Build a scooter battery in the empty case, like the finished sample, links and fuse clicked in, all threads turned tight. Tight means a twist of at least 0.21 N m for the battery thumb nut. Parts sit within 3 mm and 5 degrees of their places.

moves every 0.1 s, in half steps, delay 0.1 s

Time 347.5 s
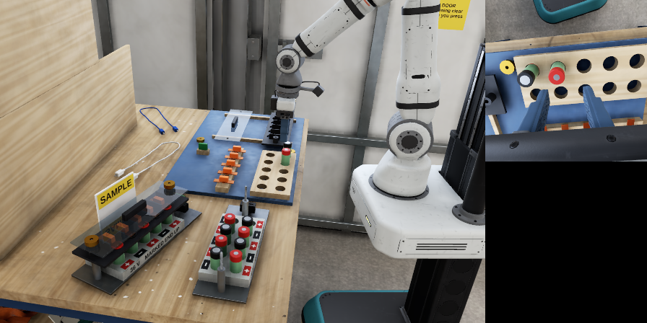C529 R534641547499600499482499402042e603524522

R516522556
R507526531
R501516513
R500506503
hold
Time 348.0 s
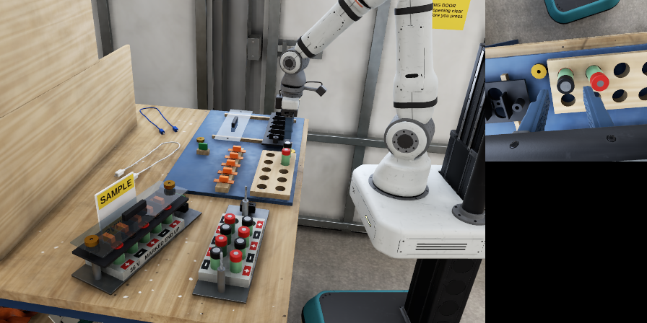C529 R538646560499600500482500402042e600525526

R500500500
R500502500
R500514500
R500528500
R500538500
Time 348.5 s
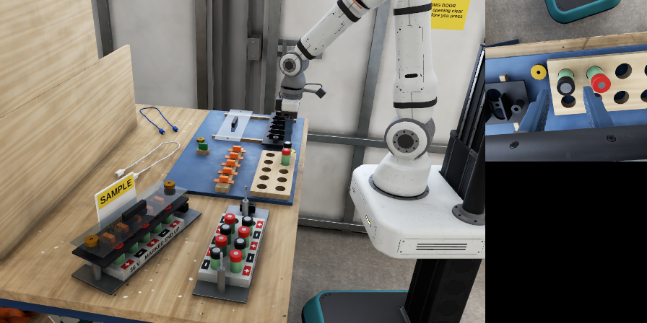C529 R538648559499600500482500402042e599525526

R500540500
R500534500
R500526500
R500514500
hold
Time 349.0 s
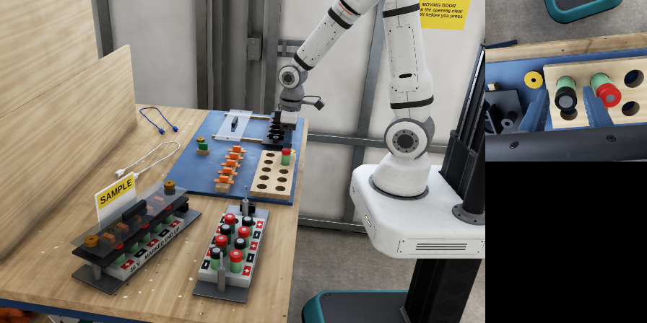C529 R538657560499600500482500402042e592527530

hold
R500498500500500500460
R500500500500500500460
R500500500500500500461
hold
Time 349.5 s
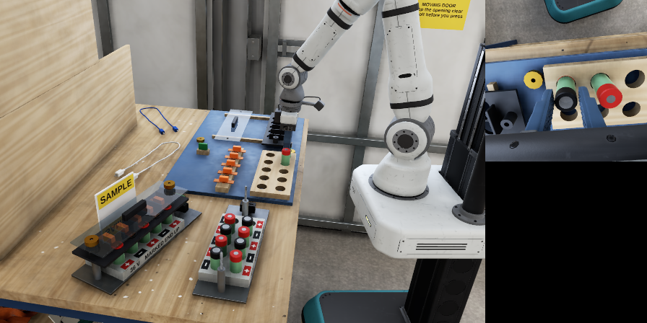C529 R538657560499600500482500402026e591527530

hold
hold
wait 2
R500476500
R500450500
R500426497
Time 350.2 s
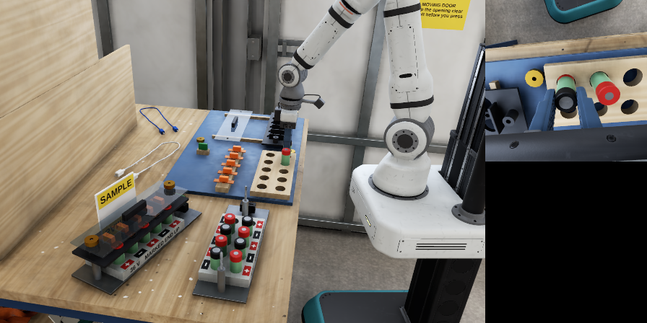C529 R538654560499600500482500402025e593526530

R497416491
R488416473
R478426452
R466448428
R458472411
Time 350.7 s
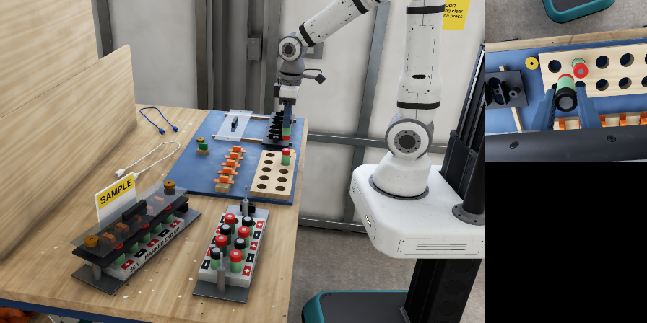C529 R535633552499600501482501402025e607524521

R456488402
R456494399
R456496399
R453496399
R453496399
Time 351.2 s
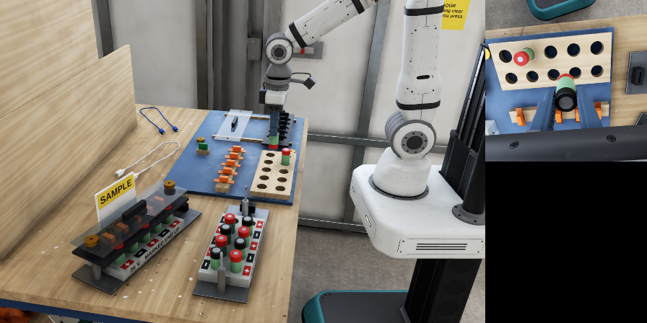C529 R523630525499600501482501402025e604524518

R453496399499502501500
R453496399
R453496399
R453496399
R456498399
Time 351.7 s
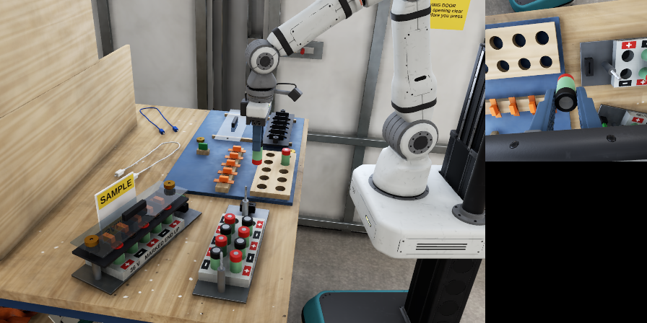C529 R511629498499600501481500402025e594525514

R456500399
R454508401
R459532412
R466560428
R478580455
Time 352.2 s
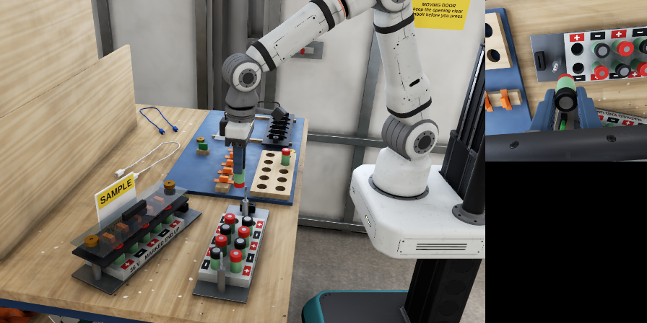C529 R500633473499600500481500402025e580531504

R491586481
R497570497
R500546500
R500522500500502500500
hold
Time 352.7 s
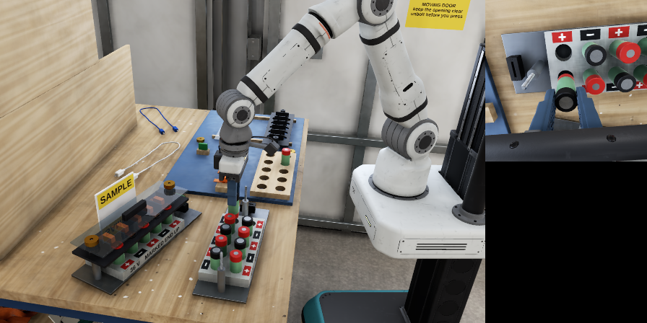C529 R497650469499600500481500402025e569536498

hold
hold
R501508501
R500518503
R499524501
R500524500
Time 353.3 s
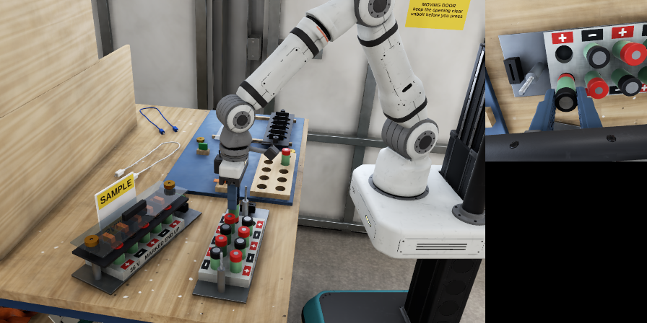C529 R497653469499600500480500402025e567537498

R500526500
R500524500
R500514500
hold
hold
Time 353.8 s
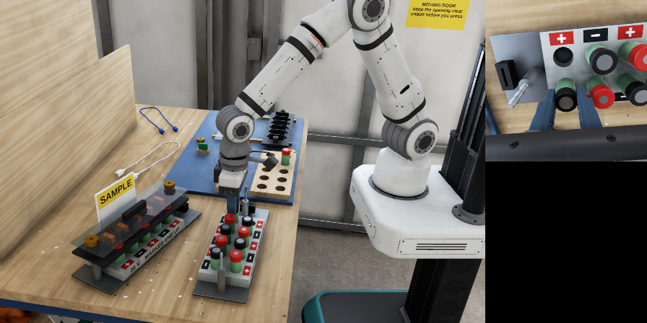C529 R497658469499600500480500402025e564539496

R500500500499500501510
R500500500500500500506
hold
hold
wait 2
R500476500
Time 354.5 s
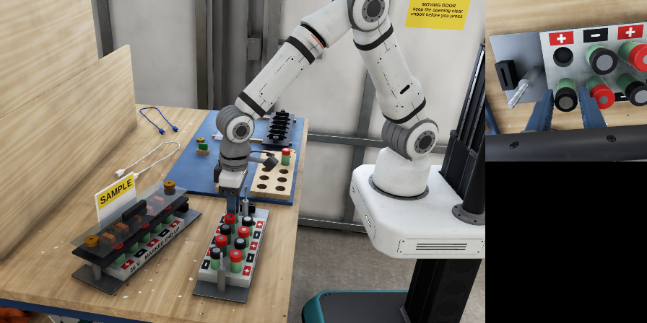C529 R497658469499600500480500402031e564539496

R501448501
R507418510
R513408526500500500511
R526424555
R541452579499498499500
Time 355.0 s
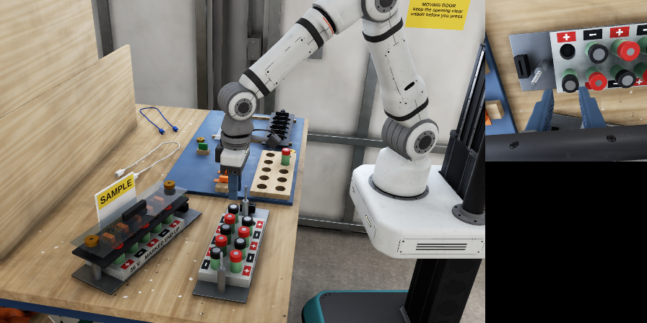C529 R499643472499600500480500402032e573534500

R546480594
R549498600
R550508601
R551508600
R550508601
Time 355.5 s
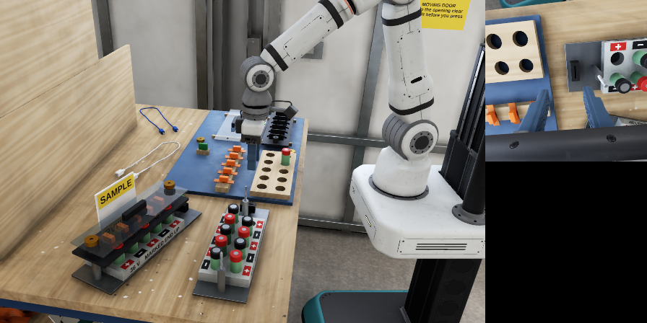C529 R511637496499600499481499402042e588527512

R550508601503498500500
R550508601
R550506601
R550506601
R550508601
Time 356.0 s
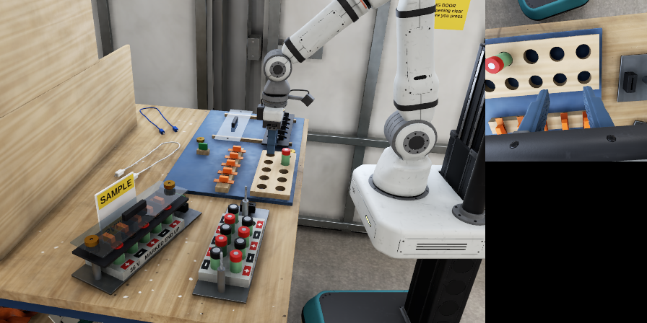C529 R524639523499600499482499402042e599524518

R547514595
R541522582
R526526558
R513528532
R504518513
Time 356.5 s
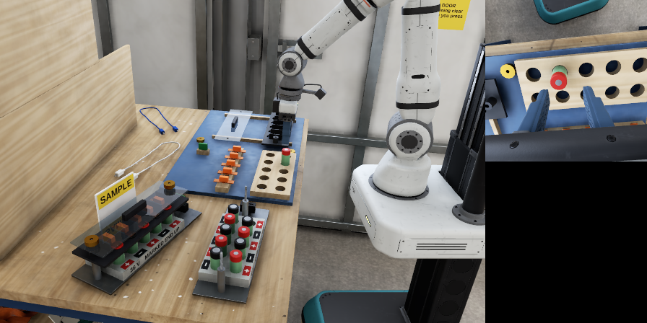C529 R535644545499600500482499402042e603524522

hold
hold
hold
R500516500
R500530500
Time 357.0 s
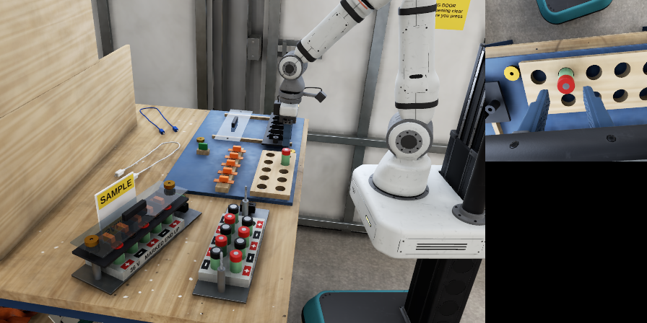C529 R536646547499600500482500402042e601524522

R500540500
R500540500
R500534500
R500526500
hold
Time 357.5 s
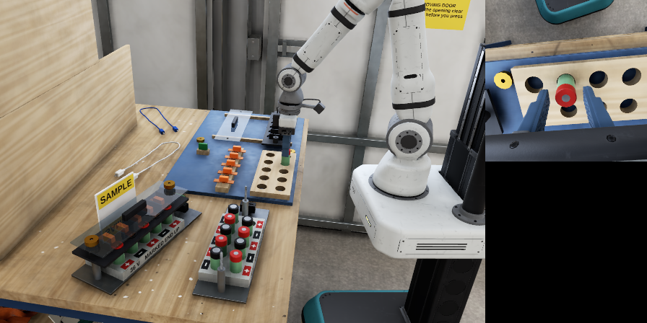C529 R536655547499600500482500402042e593526525

R501504501
hold
R500500500500498500460
R499498499500498500460
R500498500500500500460
